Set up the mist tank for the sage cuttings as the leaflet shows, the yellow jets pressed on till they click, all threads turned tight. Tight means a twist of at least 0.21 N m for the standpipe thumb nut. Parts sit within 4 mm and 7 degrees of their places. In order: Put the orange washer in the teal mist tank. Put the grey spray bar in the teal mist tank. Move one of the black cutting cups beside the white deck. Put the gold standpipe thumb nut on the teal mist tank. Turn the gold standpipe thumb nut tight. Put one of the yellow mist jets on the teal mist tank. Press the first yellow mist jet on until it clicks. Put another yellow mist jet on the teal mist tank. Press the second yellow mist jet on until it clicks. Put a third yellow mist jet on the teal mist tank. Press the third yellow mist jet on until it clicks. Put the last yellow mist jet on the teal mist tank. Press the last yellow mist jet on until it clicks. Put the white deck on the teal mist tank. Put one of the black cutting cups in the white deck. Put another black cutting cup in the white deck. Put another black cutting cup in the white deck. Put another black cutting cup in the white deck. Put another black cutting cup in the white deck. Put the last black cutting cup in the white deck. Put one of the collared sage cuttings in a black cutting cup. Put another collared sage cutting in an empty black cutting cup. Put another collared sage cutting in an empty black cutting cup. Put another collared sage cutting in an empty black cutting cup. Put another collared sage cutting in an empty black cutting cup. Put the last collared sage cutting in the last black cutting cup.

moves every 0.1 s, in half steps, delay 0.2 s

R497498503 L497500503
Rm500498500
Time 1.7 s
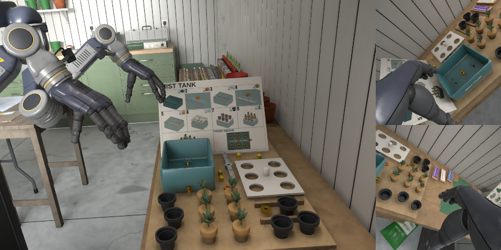C522 R450563400500600500598500481096t515488623i521606624m504606625r487607622l472604602e377555359 L461570495500600500402500519096t515512623i521394624m504394625r487393622l472396602e389563463

Ri498500500m500481499r500489501l500498501 L499498502
Ri496500500m500456485r500458494l502476507
Ri495500500m502445462r502437467l506446496
Rm502460457r503450448l507440468
Ri498500500m502483470l505462455
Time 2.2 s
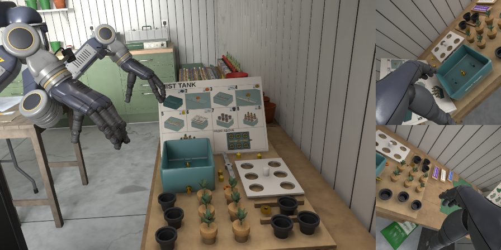C522 R450563400500600500598500481092t515488623i519605624m504583622r487589622l472597606e378555359 L461569495500600500402500519096t515512623i521394624m504394625r487393622l472396602e389563463

Rl501489465
Rm500499494l500500486
Rt500501500i500499500m500500495r500501495l500501494
R504504501500492500500t500509501i500491501
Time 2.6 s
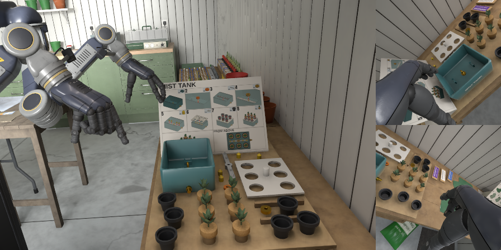C522 R450563400500600500598500481072t515488623i516605624m506544579r490539571l479538566e378555359 L461569495500600500402500519096t515512623i521394624m504394625r487393622l472396602e389563463

R513512503500482500500t500514501i500488501
R520520503500474500500t500514499i500485495
R524524502498468499500t500512493i500486489
R526524503498464499500t500513485i500486483
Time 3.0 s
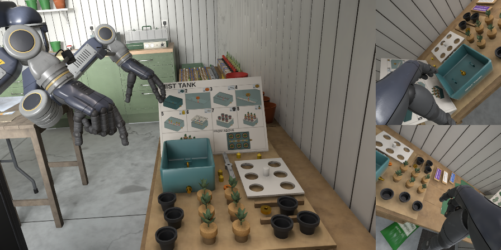C522 R451564400500600500599500488059t515496624i516596625m506544574r490540566l478539560e377556359 L461569495500600500402500519096t515512623i521394624m504394625r487393622l472396602e389563463

R526524503501464498500t501510485i501489488
R527524504501464498500t501511489i501491494
R527524504500464500500t500505495i500497499
R525526504500464500500i500497500e507496501
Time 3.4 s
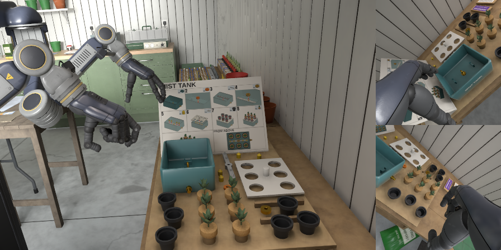C522 R457570400500600500599500514032t516514611i516577609m506544574r490540566l478539560e375558360 L461569495500600500402500519096t515512623i521394624m504394625r487393622l472396602e389563463

R520528503500468500500
R514526501498478499500t500507499i501492498m500500498r500500498l500501498
R506522502500490497500t501503500i500499500m501500500r500500499l500501500
R500514503t501506499i501494498m500500499r500500499l501500499
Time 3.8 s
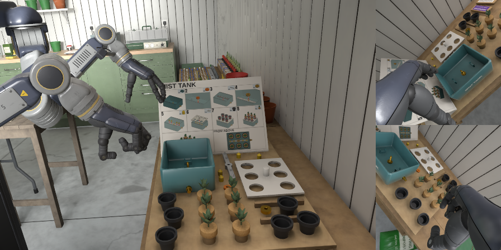C522 R463576401499600500592501540024t516519606i517572608m506544574r490540566l478539560e377558361 L461570495500600500402500519096t515512623i521394624m504394625r487393622l472396602e389563463

R497504503500500500500t501499501i500503501m500500501r500500501l501500501
hold
Ri499504501
Rt500499500
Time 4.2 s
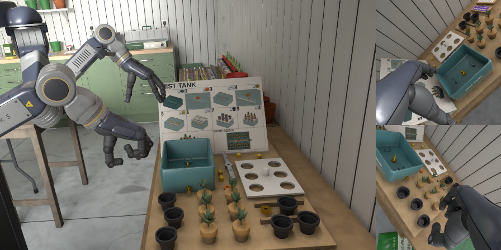C522 R464579401500600500590500544016t517524606i517567607m506544573r490540565l479539559e376560362 L461569495500600500402500519096t515512623i521394624m504394625r487393622l472396602e389563463

R499498502
hold
L499498504
L501492508497498497500
L503486512497496495500e511502506
L506480518496494492500e516504513
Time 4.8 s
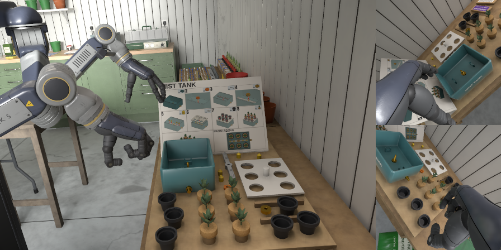C522 R464579401500600500590500544020t517522607i517571608m506544574r490540566l479539560e376560362 L461569495500600500402500519096t515512623i521394624m504394625r487393622l472396602e389563463

L510474523495492491500e522504515
L512466527493490489500e529502518
L511460532493488487500e534502522
L511454537493488484500e537504524
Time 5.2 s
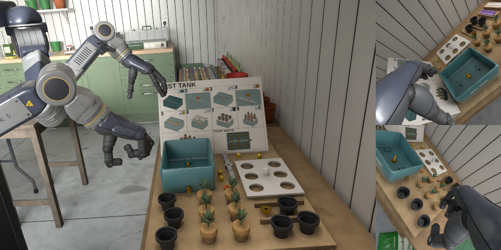C522 R464579401500600500590500544020t517522607i517571608m506544574r490540566l479539560e376559362 L463565498505600497401505514096t515512623i521394624m504394625r487393622l472396602e392563465

L510450542493488484500e542504531
L508444545492488481500e542504537
L504440547493486479500e543504542
L500438548495486478500e545506546
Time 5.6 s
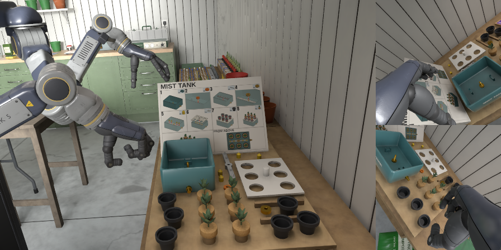C522 R464579401500600500590500544020t517522606i517571608m506544574r490540566l479539560e376560362 L466555505517598493402517504096t515512623i521394624m504394625r487393622l472396602e400564471

L497436549495488478500e546508552
L492434548496490476500e544504561
L488432544500492474500e541504567
L484428536506496474500e540504571
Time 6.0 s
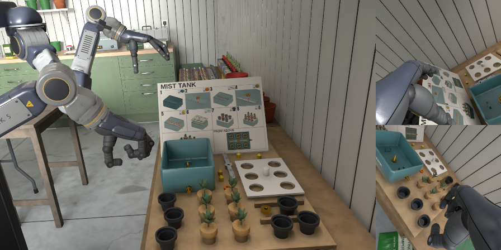C522 R464579401500600500590500544020t517522607i517571608m506544574r490540566l479539560e376560362 L467541515533594491406533494096t515512623i521394624m504394625r487393622l472396602e410564481

L484422520511502470500e538498574
L486416502519512469500e537494578
L486416479529522470500e533488580
L488422457537528470500e528484577
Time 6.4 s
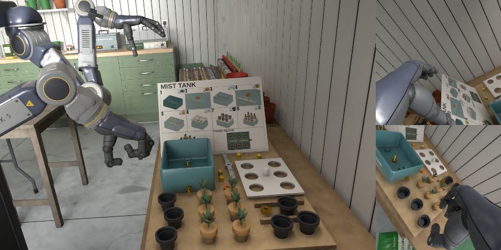C522 R464579401500600500590500544020t517522607i517571608m506544574r490540566l479539560e376560362 L465525523552585496415552493096t515512623i521394624m504394625r487393622l472396602e420564497

L486432440543532473500e524480573
L484446431548536479500e522474572
L482462427552536483500e518470576
L478480428551536487500e514468585
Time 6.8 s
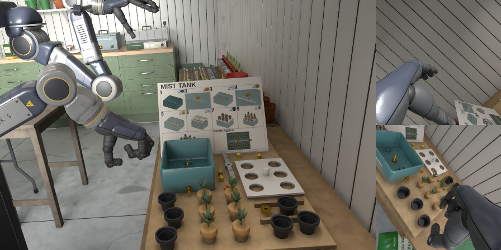C522 R464579401500600500590500544020t517522606i517571608m506544574r490540566l479539560e376560362 L464509517568573505428566520096t515512623i521394624m504394625r487393622l472396602e427561514

L476500440548536495500e506462597
L474514462539532503500e497458606
L473520486525524510500e486458610
L472522506513516516500e473458607
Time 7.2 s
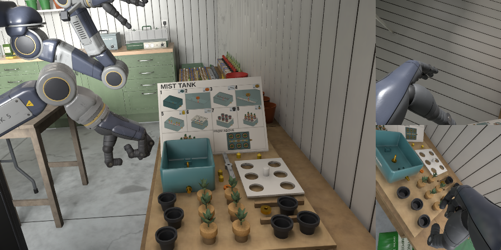C522 R464579401500600500590500544020t517522607i517571608m506544574r490540566l479539560e376560362 L460503500578561513447553566096t515512623i521394624m504394625r487393622l472396602e430552533

L468522518502510520500e463460601
L464522525497504523500e456462596
L463526527494500526500e447464591
L459528526495498529500e443460580
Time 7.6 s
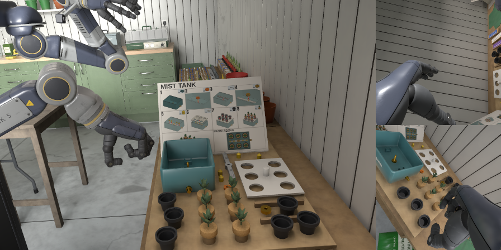C522 R464579401500600500590500544020t517522606i517571608m506544574r490540566l479539560e376560362 L454508499573568511452538579096t515512623i521394624m504394625r487393622l472396602e425542557

L456530526495496532500e441460570
L454532525494494533500e436466567
L453532524491492534500e432466556
L453530524491490534500e433470549
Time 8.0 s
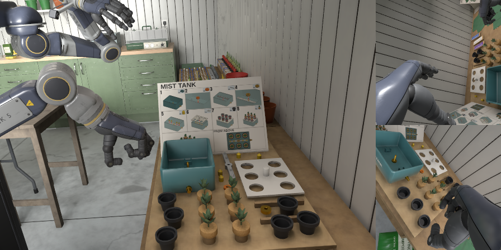C522 R464579401500600500590500544020t517522606i517571608m506544574r490540566l479539560e376560362 L445515505556582510443530577096t515512623i521394624m504394625r487393622l472396602e413533575

L454528519492488532500e436468541
L455526518492486529500e437470534
L457522515492488529500e442474528
L460518511492488527500e451478520
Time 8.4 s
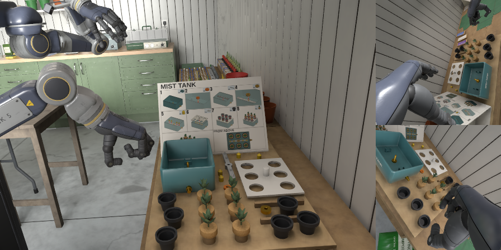C522 R464579401500600500590500544020t517522607i517571608m506544574r490540566l479539560e376560362 L435522510536593508433520571096t515512623i521394624m504394625r487393622l472396602e398526587

L464514510491488524500e456478513
L468512508492488522500e462480513
L472508506493490518500e465484508
L476506504496492515500e474486507
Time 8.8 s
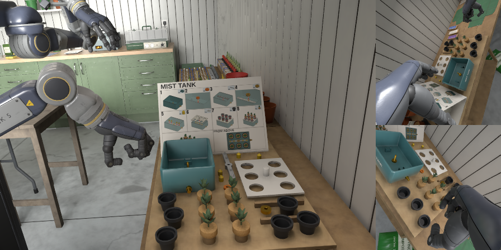C522 R464579401500600500590500544020t517522607i517571608m506544574r490540566l479539560e376560362 L425527513513599504422508562096t515512623i521394624m504394625r487393622l472396602e386521592

L482504503497494510500e482490503
L489502501498496506500e490496502
L494500501e496494499
hold
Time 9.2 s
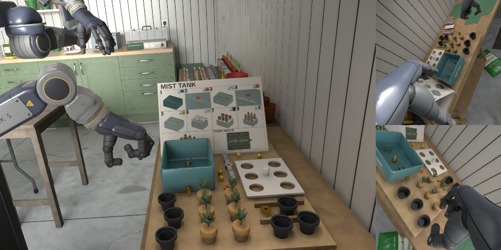C522 R464579401500600500590500544020t517522607i517571608m506544574r490540566l479539560e376560362 L419529514501600501417501556096t515512623i521394624m504394625r487393622l472396602e379518594

hold
hold
hold
hold
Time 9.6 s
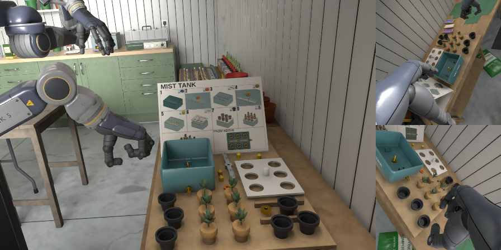C522 R464579401500600500590500544020t517522606i517571608m506544574r490540566l479539560e376559362 L419529514500600500417500556096t515512623i521394624m504394625r487393622l472396602e378518594

hold
L496498499
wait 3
B502502501
B509507505
L499500502 B519514510
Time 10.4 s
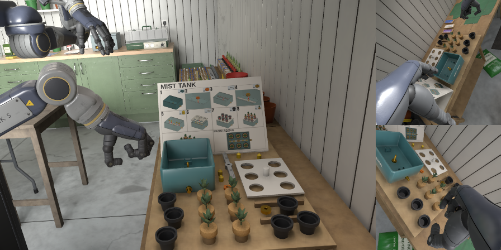C522 R464579401500600500590500544020t517522606i517571608m506544574r490540566l479539560e376559362 L419529514500600500417500556096t515512623i521394624m504394625r487393622l472396602e378518594

L503502505499500502500 B530522516
B538530520
B544535524
B548537526
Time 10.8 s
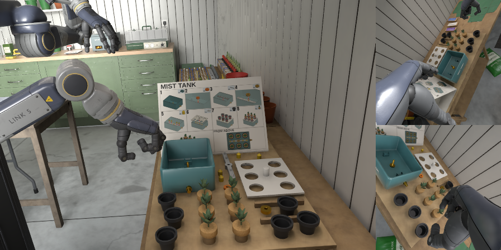C522 R474579408501600500589499546020t517522607i517571608m506544574r490540566l479539560e388559367 L424529520501600501415500553096t515512623i521394624m504394625r487393622l472396602e384518599

B549537526
B546536525
B542533523
B536528520
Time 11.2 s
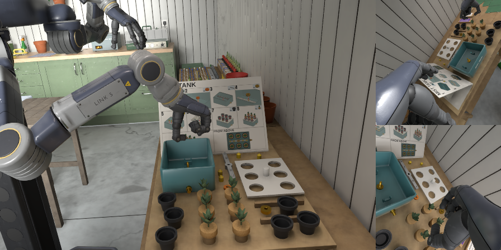C522 R503579433500600500585500553020t517522607i517571608m506544574r490540566l479539560e419559384 L446529540500600500412500547096t515512623i521394624m504394625r487393622l472396602e397518615

B528522515
B518514510
B508506504
L492496491
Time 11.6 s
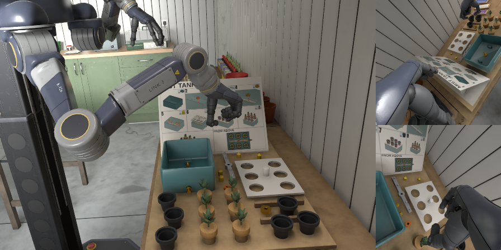C522 R523579453500600500581500558020t517522607i517571608m506544574r490540566l479539560e442559399 L459530557500600500409500541096t515512623i521394624m504394625r487393622l472396602e405518628

hold
hold
hold
hold
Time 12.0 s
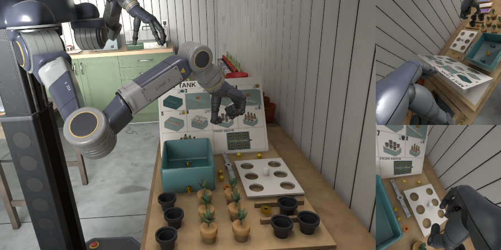C522 R525579454500600500581500559020t517522607i517571608m506544574r490540566l479539560e445559401 L460529558500600500409500541096t515512623i521394624m504394625r487393622l472396602e407517630

hold
hold
hold
hold
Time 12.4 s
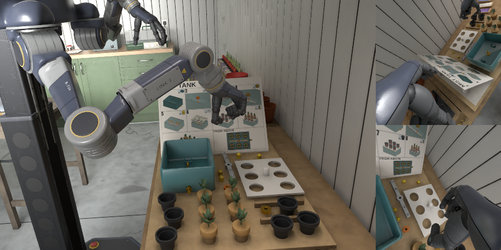C522 R526579455500600500581500559020t517522607i517571608m506544574r490540566l479539560e445559401 L461529558500600500409500541096t515512623i521394624m504394625r487393622l472396602e407518630

hold
R500508500e502508501 L500508500e503508500
R499522502e502522501 L500522500e503522500
R497538500e500536500 L497538500e500538500
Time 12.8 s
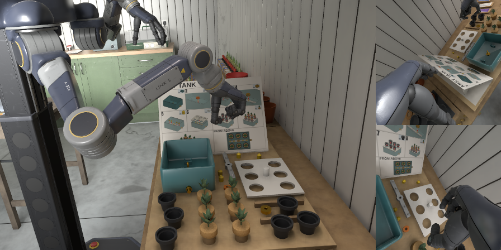C522 R525579455500600500581500559020t517522607i517571608m506544574r490540566l479539560e445559401 L460529558500600500409500540096t515512623i521394624m504394625r487393622l472396602e407518630

R498548499e499544502 L496548499e500548500
R498546499e499546502 L496548499e500548500
R497542500e500544503 L498544499e500542500
R497538500e502540501 L498538499e503538500
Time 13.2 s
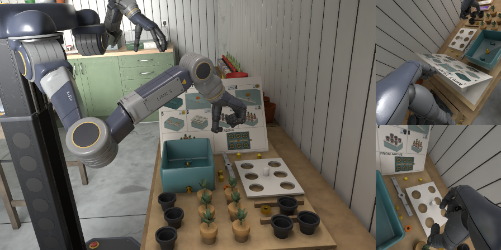C522 R525586455500600500581500559020t517522607i517571608m506544574r490540566l479539560e445567401 L461536558500600500409500541096t515512623i521394624m504394625r487393622l472396602e407526630

R498536499e503538500 L497536500e503536500
R498528499e505534497 L497528500e503530500
Re506518499 Le503516500
hold
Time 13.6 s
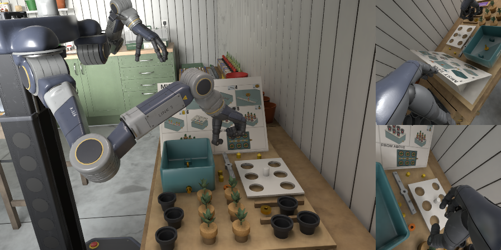C522 R525597455500600500581500559020t517522607i517571608m506544574r490540566l479539560e445576401 L461547558500600500409500541096t515512623i521394624m504394625r487393622l472396602e407535630

hold
hold
hold
R505518497t500502500i500498500
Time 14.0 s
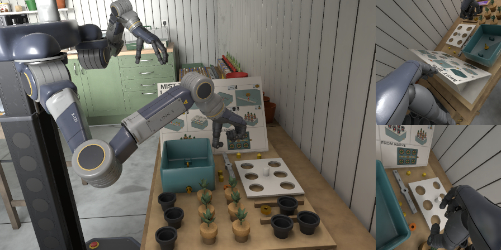C522 R525598455500600500581500559020t517522607i517571608m506544574r490540566l479539560e445578401 L460548558500600500409500541096t515512623i521394624m504394625r487393622l472396602e407537630

R512538494t500504499i501496499m500500499r500500499l500500499
R522562492t500502500i500499500m500500501r499500500l500499500
R529578490t500505499i501495499m500500499r500500499l500500499
R523580490t500499500i500501500m500500501r500500501l500500501
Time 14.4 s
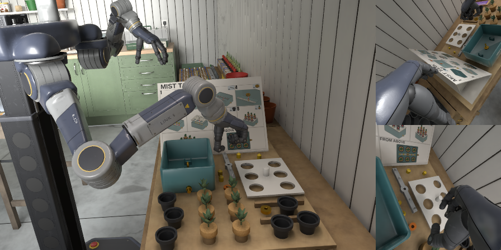C522 R527602454500600500581500559018t517524606i517569607m506544574r490540566l479539560e445580402 L460548558500600500409500541096t515512623i521394624m504394625r487393622l472396602e407537630

R513572493e491520511
R505548497
R500522500
R497506500l500500499
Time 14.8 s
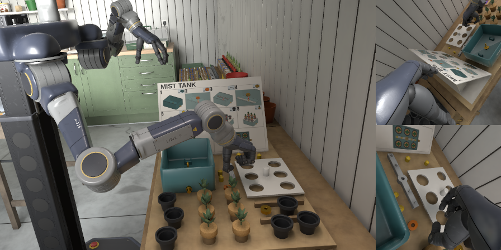C522 R532617453500600500581500559015t517526606i517568607m506543574r490540566l479539560e443585405 L461548558500600500409500541096t515512623i521394624m504394625r487393622l472396602e407537630

hold
R498500499
hold
R497500500
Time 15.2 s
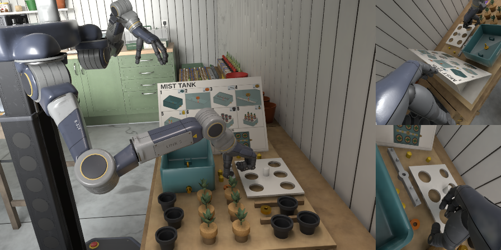C522 R532622453500600500581500559018t517524606i517569607m506543575r490540567l478539559e443586406 L460548558500600500409500541096t515512623i521394624m504394625r487393622l472396602e407537630

R486508502
R473518504
R467528506
R466536504
R478530502
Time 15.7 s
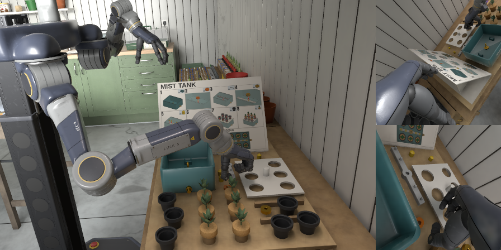C522 R530625453500600500581500559018t517524606i517569607m506543575r490540567l478539559e440588406 L461548558500600500409500541096t515512623i521394624m504394625r487393622l472396602e407537630

R492518501
R497524500
R497534500t500504500i500496500
R496532502
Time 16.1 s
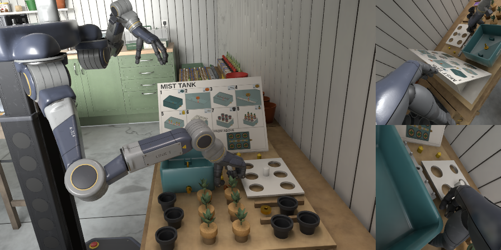C522 R525631454500600500581500559018t517524606i517569607m506543575r490540567l478539559e435592407 L460548558500600500409500541096t515512623i521394624m504394625r487393622l472396602e407537630

R496520502t500504500i500496500
R497508500t501503500i501495500
hold
Ri500498500
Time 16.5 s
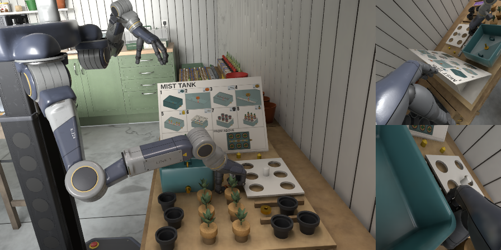C522 R525637454499600500581500559012t517528606i517566607m506543575r490540567l478539559e434594409 L461548558500600500409500541096t515512623i521394624m504394625r487393622l472396602e407537630

Rt500500499m500500499r500500499
Rt500503498i500496498m500500497r500500497l501500498
Rt500506497i501494497
R498498499m500500497r500500497l501500497
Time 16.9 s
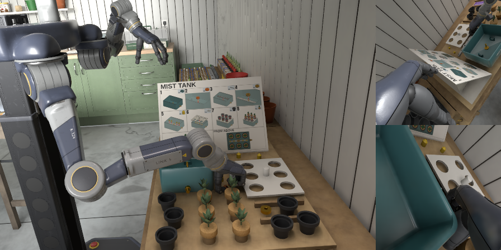C522 R525637454500600500581500559010t517529606i518563607m506543574r490540566l478539559e434594409 L460548558500600500409500541096t515512623i521394624m504394625r487393622l472396602e407537630

R498482499i501493498m500500497r500500497
R498458499t501503499i501495499m500500497r500500497l501500498e508484486
R498430499t500501500i500496499m500500497r500500497l500500498e516474480
R497412500m500500497r500500497l500500498e522468479
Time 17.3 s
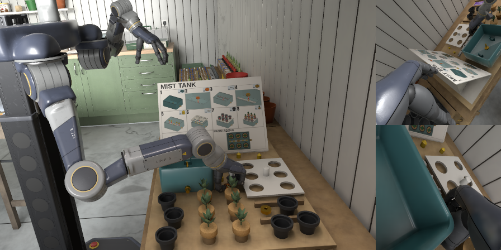C522 R525634454500600500581500559008t517530606i518563607m506544570r490540562l479539556e434594409 L461548558500600500409500541096t515512623i521394624m504394625r487393622l472396602e407537630

R488406508m500500497r500501498l500501498e522470482
R476414517i501496498e517476485
R454446535t500502499m500501498r500501499l500501499e499496494
R433478551r499501499l500501499e482514503
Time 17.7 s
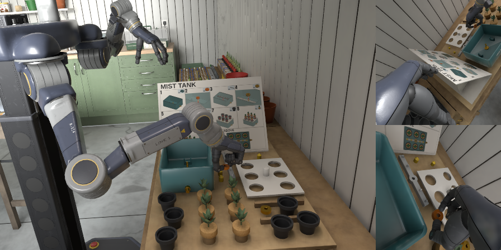C522 R524616455500600500581500559009t518530606i518563608m506544566r490540559l479540553e438588404 L460548558500600500409500541096t515512623i521394624m504394625r487393622l472396602e407537630

R424496560i501495498
R422502558t500503498m500500499r500501499l500501499
R422508558t500504498i501494497r500501498
R426516556t500505498i501493497m500500498
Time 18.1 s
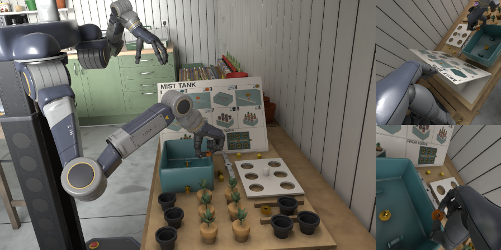C522 R509611466500600500581500559009t518530606i518563608m506545565r490541558l478541552e435590405 L460548558500600500409500541096t515512623i521394624m504394625r487393622l472396602e407537630

R442534543i501492497r500501499l500500499e467530519
R462550528t500506497r500501499
R482542513t500505498i501493497
R495522503t500502499i501495498
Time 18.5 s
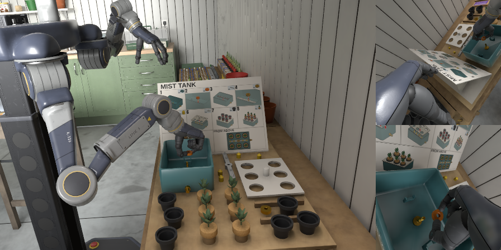C522 R495617477500600500581500559009t518530606i518563608m506545563r490542556l478542551e427597409 L460548558500600500409500541096t515512623i521394624m504394625r487393622l472396602e407537630

R498508499i501496498m500500501
R498502499r500500501l501500501
Rt499501499m500500502
hold
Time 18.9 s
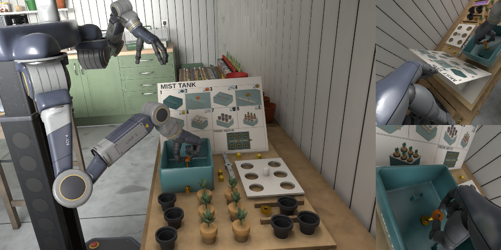C522 R494622478500600500581500559009t518530606i518563608m506545563r490543556l478542551e423600411 L461548558500600500409500541096t515512623i521394624m504394625r487393622l472396602e407537630

hold
hold
hold
R497498497
hold
